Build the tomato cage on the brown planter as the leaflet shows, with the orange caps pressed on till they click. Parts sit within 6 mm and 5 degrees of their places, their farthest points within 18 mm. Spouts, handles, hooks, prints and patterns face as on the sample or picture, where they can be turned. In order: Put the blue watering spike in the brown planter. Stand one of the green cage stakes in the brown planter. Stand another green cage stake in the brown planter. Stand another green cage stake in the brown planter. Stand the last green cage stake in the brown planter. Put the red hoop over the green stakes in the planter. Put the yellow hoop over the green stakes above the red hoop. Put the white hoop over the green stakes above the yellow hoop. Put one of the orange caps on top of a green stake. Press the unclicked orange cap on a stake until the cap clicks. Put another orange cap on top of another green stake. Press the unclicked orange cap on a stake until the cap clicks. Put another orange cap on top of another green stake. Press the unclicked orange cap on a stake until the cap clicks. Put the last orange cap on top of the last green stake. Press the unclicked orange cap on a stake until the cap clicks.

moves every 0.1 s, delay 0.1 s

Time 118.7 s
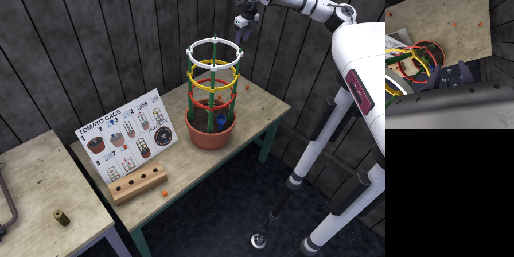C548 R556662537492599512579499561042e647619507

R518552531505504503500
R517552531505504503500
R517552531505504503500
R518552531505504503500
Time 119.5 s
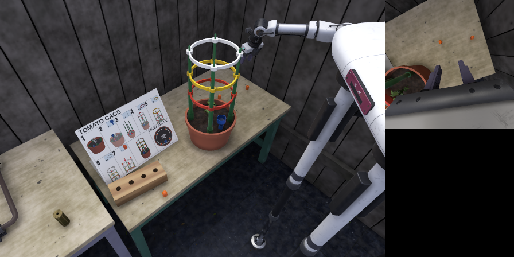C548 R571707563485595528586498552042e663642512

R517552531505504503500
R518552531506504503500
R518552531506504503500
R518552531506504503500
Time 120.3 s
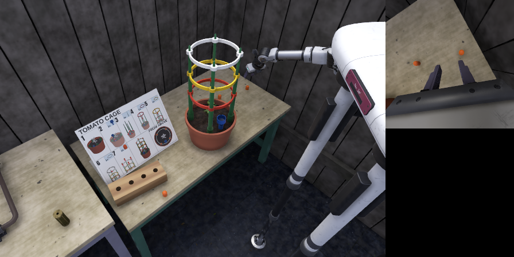C548 R586751588481589542591499542042e665669512

R515541525505504503500
R510531519
R507520513502502501500
R503509506
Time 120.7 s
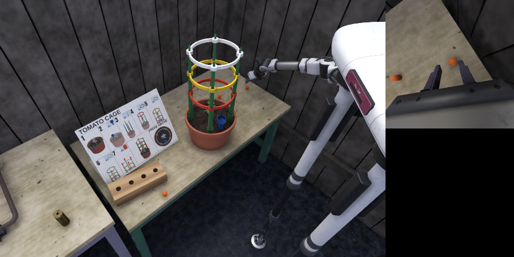C548 R593769598480585549592500538042e661681510

hold
hold
hold
hold
R498507501
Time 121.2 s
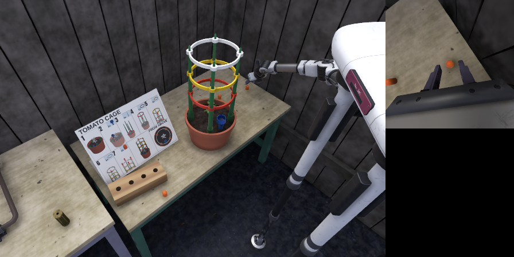C548 R593771600480584550593500537042e659683509

R495515502
R494522503
R495524505500500500460
R497521504500500500460
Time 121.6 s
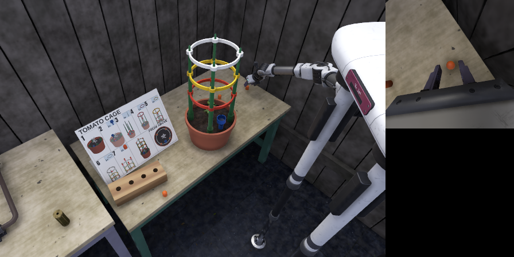C548 R592777601480584550593500537042e655686509

R499515503501500500460
R500507502
R500502501500500500469
hold
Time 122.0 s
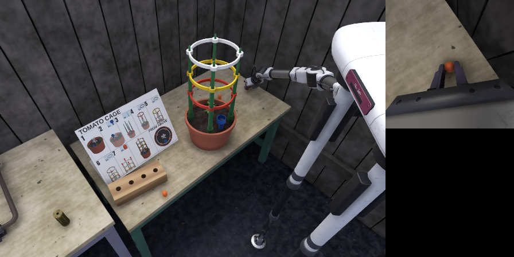C548 R591783602480584550593500537022e648691507

hold
hold
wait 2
R500490499
R499479498
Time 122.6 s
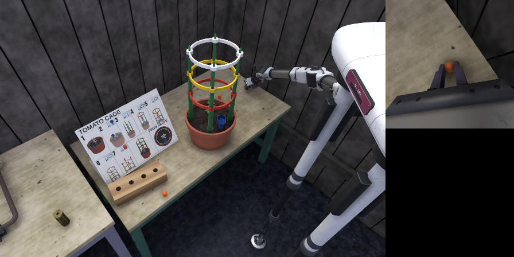C548 R591783602480584550593500537022e648691507

R498465493500499500500
R495456484500498500500
R492450474500497500500
R489449466500496500500
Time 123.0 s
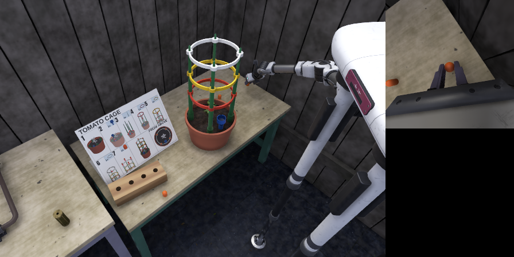C548 R590770599479584550592500538022e658682510

R488449462500495500500
R488450461499495500500
R488450461499495500500e520465500
R488450461500495500500
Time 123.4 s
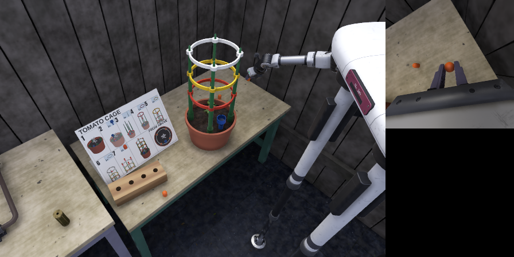C548 R585749584476584549590500544022e672669510

R487449461500495500500
R487449461499496500500
R487450461499496499500
R487450461499495499500
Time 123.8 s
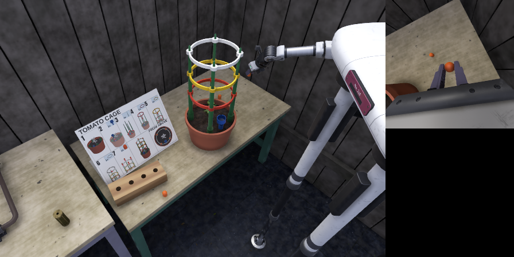C548 R580727568473584547587500549022e678655510

R488450461500495500500
R488450461500495500500
R488450461500495500500e500466494
R487450461499495500500e498467494
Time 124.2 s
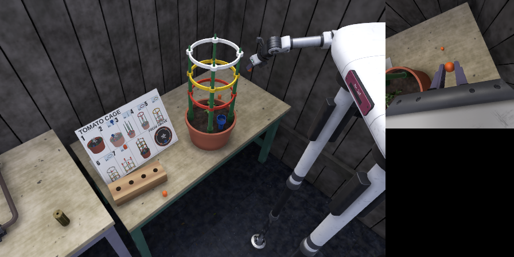C548 R576707551470584546584500555022e681643508

R487450461499495500500
R487450461499495500500
R488450461500496500500
R488450461500496500500e492488499
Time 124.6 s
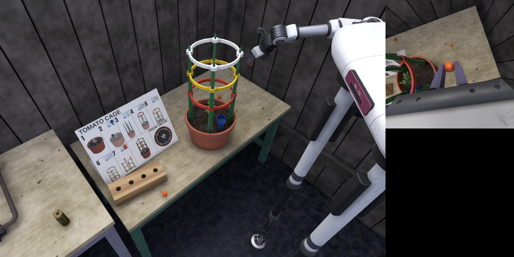C548 R570685535467584543580500560022e680629505

R488450461500495500500e489492501
R488451462500495500500e485495503
R487451462500495500500e480493503
R485452461500495500500e474495505
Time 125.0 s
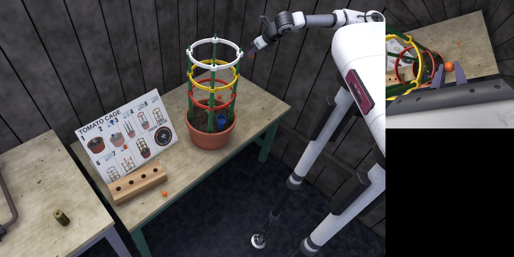C548 R565664519465584541576500565022e676624505

R483453461500495499500e468491505
R481455462501496499500e466482500
R479460464501496500500e463484499
R479466468501496500500e463491500
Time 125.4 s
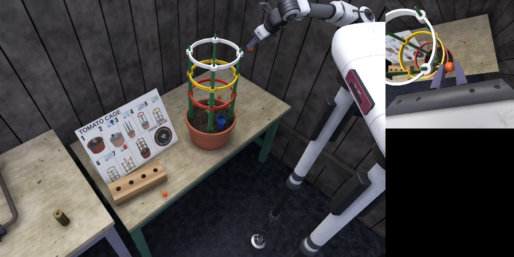C548 R558644502463584539571499570022e663619506

R483476477501497500500e471492499
R489485486
R495492493
hold
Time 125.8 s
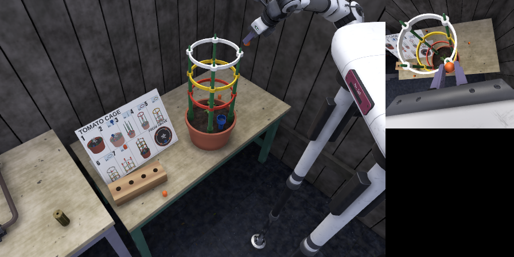C548 R551633492461583539568498573022e651615505

hold
hold
hold
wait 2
R495505503
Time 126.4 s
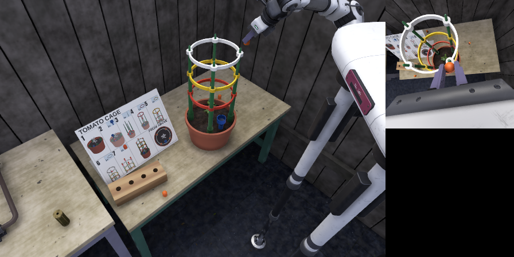C548 R551632491461583539569498573022e651614505

R490509507
R488511508
R490511507
R494510504
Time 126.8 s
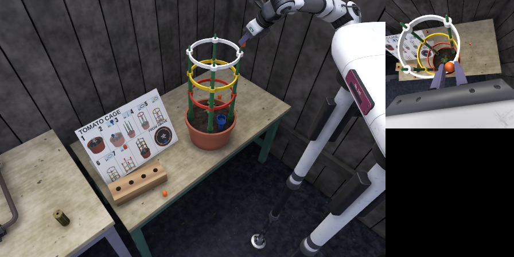C548 R547636494461583539568498573022e649616505

R498510502
R499510500
R500511500
R500512500
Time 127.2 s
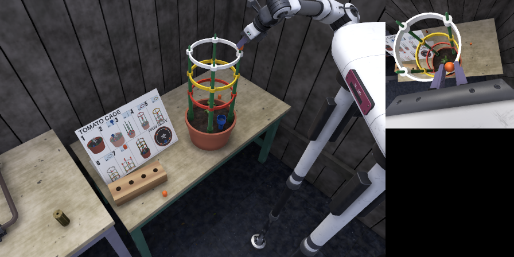C548 R546640494461583539568498573022e648617506

R501511500
R501507500
hold
hold
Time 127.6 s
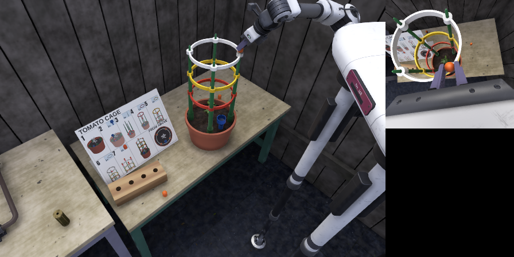C548 R546642494460583540568498573022e649619507

R499504501500500499513
R499501501
hold
R500500500499500499500
R500499499496500496500
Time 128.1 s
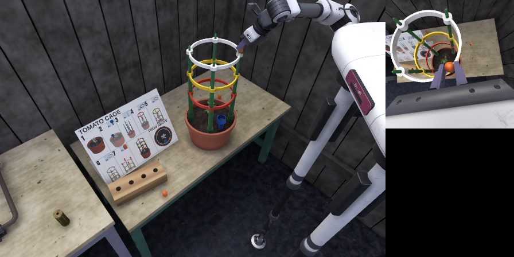C548 R546642494460583540568498573023e649618506

R500495499492500493500
R499492499488500488500e479498498
R499489498484499484500
R500488498482499483500
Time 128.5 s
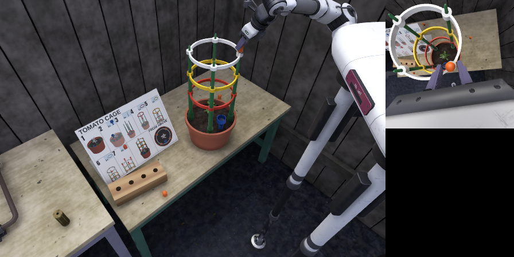C548 R546641494469590531568499573035e644618506

R500488498483500484500
R500490498488500487500
R500493499492500491465
R500497500496500496500
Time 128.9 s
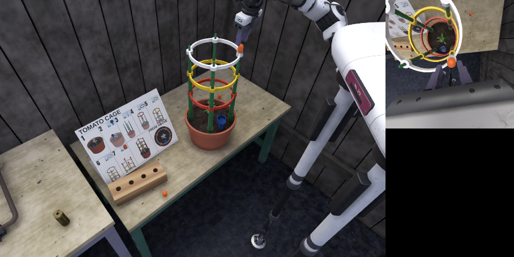C548 R546636493491599509568500573035e632615503

hold
hold
hold
hold
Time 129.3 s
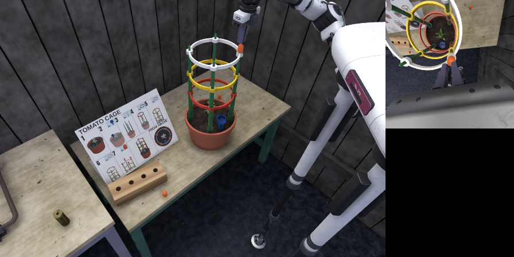C548 R546635493495600505568500573003e630615503

R500501500
R500505500
R500509500
R499513501500500499500
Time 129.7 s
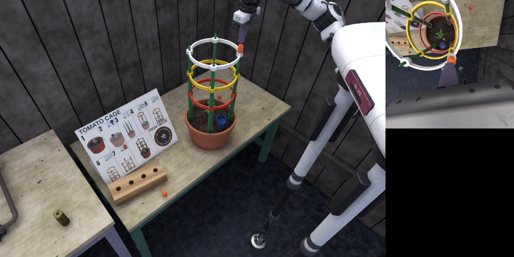C548 R546636493495600505568500573000e631615503

R499514501499500499500
R499513501499500499500
R498516502
R498517503
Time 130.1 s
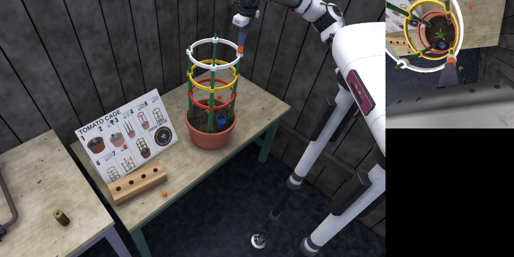C548 R546639493495600505568500573000e631617503

hold
hold
R498519503
R498521503
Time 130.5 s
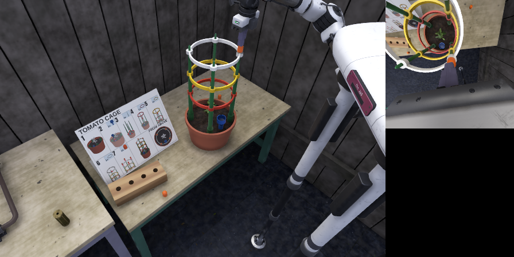C548 R546639493495600505568500573000e631617503

hold
hold
hold
R500510502
R501499501
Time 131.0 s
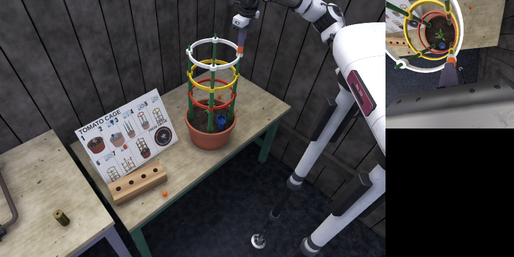C548 R546639493495600505568499573000e631617503

R501485500
R500473496499499500540
R498483487501498501540
R495505478502497502540e496503501
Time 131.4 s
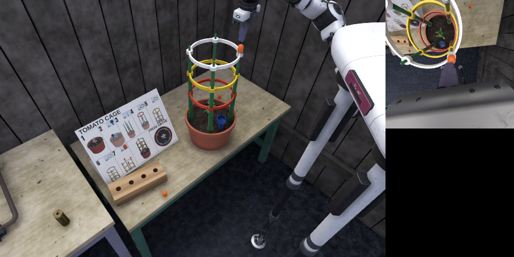C548 R546632492496600504568500574000e630614502

R493526468502496503540
R491537459503494504539
R489542455503493504500
R487544454503493505500
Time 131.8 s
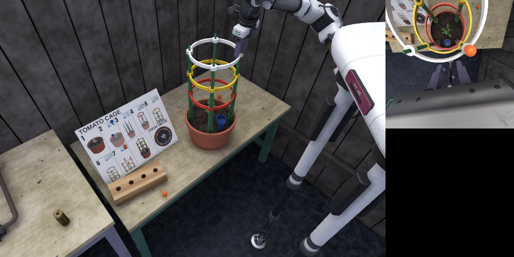C548 R543644477491599508562500579039e628616503

R484546457503493505500
R481547460502493505500e477518500
R476548463502493505500e471521498
R472549467502493506500
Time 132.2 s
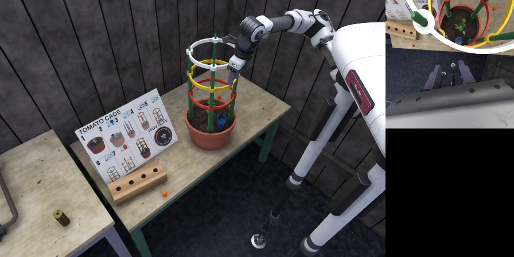C548 R535663459483598510553500585042e621622503

R469550471502493506500
R467550473501494506500
R466550474501494506500
R465550475501493506500
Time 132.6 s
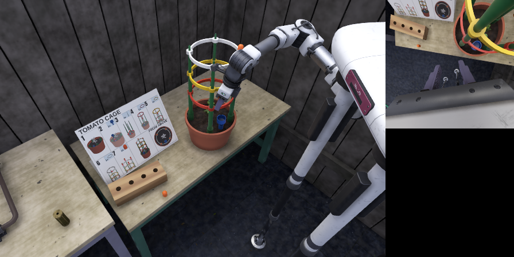C548 R522685447474596511545502589042e608631500

R465550475502493506500
R465550476502493506500
R465550476502494506500
R465550476501494506500
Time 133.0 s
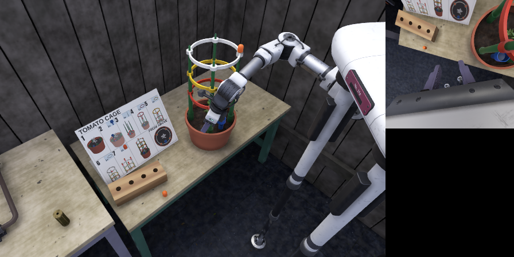C548 R508706436465593510535503594042e594641494

R465550475501493506500
R465550475502493506500
R465550476502494506500
R465550476502494506500
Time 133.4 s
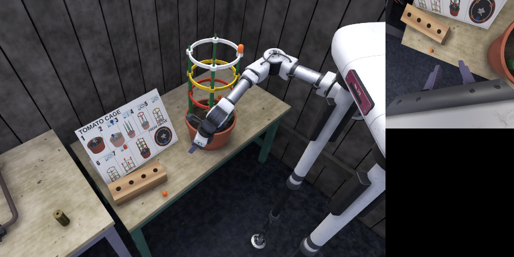C548 R494727424457590508525503597042e582654484

R465550476502493506500
R464550476502493506500
R464550476502494506500
R465549476501494507500
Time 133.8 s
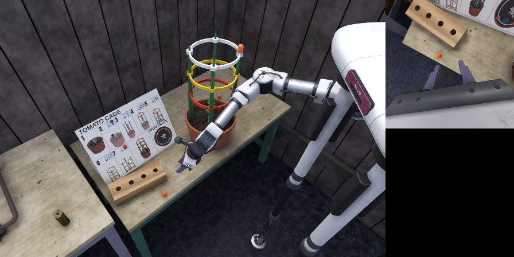C548 R480748413450586506514502599042e573667471

R468546478501494506500
R472541481501495505500
R478531487501497504500
R485520493501498503500
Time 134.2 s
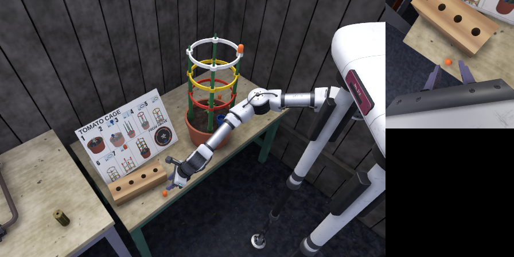C548 R468767403444583502506501600042e568681453

R492509498501499502500
hold
hold
hold
hold
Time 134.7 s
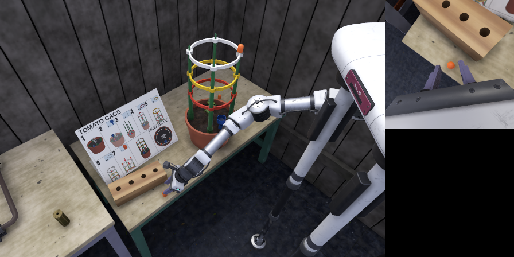C548 R465770402442581502504500600042e567685447

R499507500
R498516499
R496523498
R495525499500500500460
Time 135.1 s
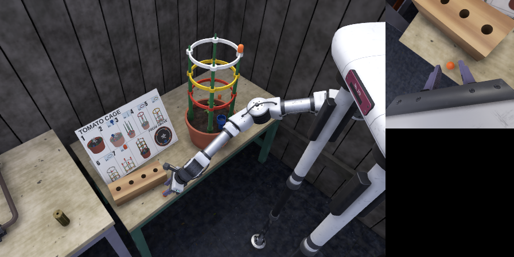C548 R464775402442581502504500600042e567687445

R495521500500500500460
R496515500500500500460
R498507500
hold
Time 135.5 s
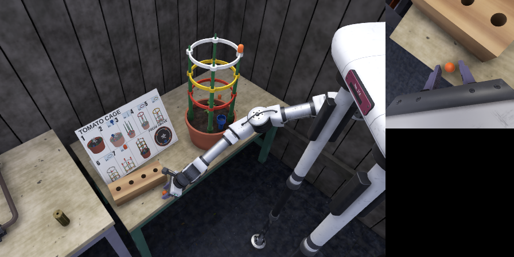C548 R462782401442581502504500600037e568692437

R500500500500500500470
hold
hold
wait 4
R500490501
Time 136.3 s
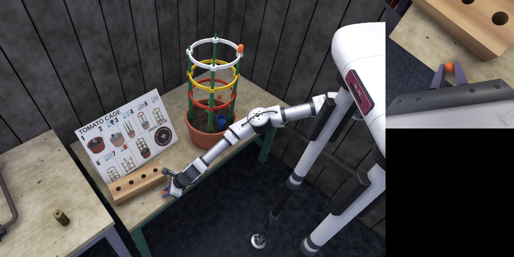C548 R462782401442581502504500600022e568692436

R500479501
R503465505500501500500
R509457509500502500500e498472536
R515450517500504500500
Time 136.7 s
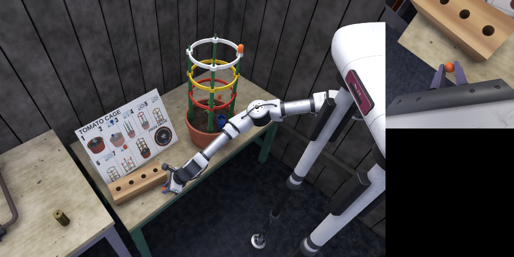C548 R463772403442581503505500600022e567688443

R520448522500506500500
R522446525500506500500
R523446524500506500500
R523447524500507499500e512467534
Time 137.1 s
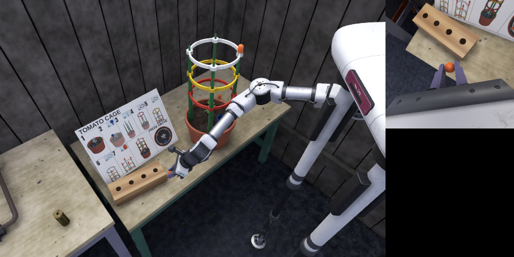C548 R472750412441581507513500599022e569674462

R523447525501507499500e513466530
R522446525501506500500e516466530
R523447524500506500500e517467527
R523448524500507499500e519468525
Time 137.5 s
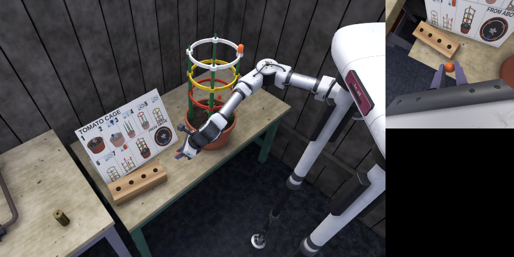C548 R481728422442581513522500598022e575660476

R522446524500507499500e519465521
R523448524500507499500e521468520
R523446525500506500500
R523446525500506500500
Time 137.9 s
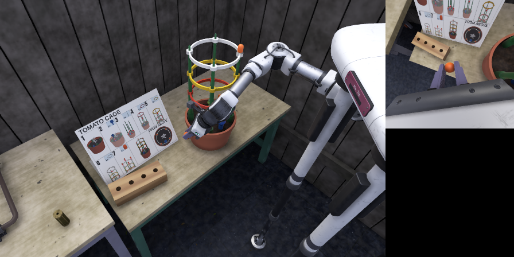C548 R491706432444581519532500595022e584647485

R523447524500507500500
R523447524500507500500
R523447524500507499500
R523447524501506499500
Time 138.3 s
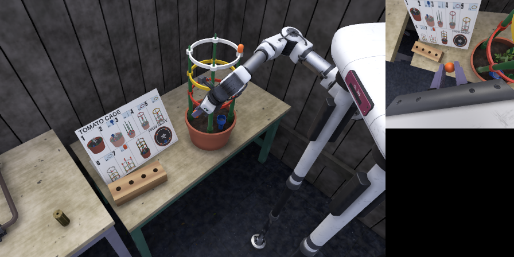C548 R500684442446581524541500591022e594635492

R523446524501506500500
R523447524500506500500e523486510
R523447524500507500500e519493509
R523448525500507500500
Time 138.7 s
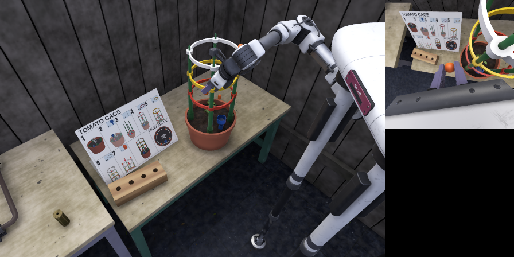C548 R510661453448581529549500587022e605625497

R522449524500507500500
R521452521500506500500
R518458518500505500500
R513470514500504500500
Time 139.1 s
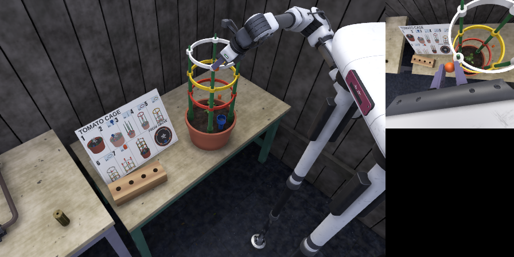C548 R519640462451580534557500582022e614618498

R508480510
R504490505
hold
hold
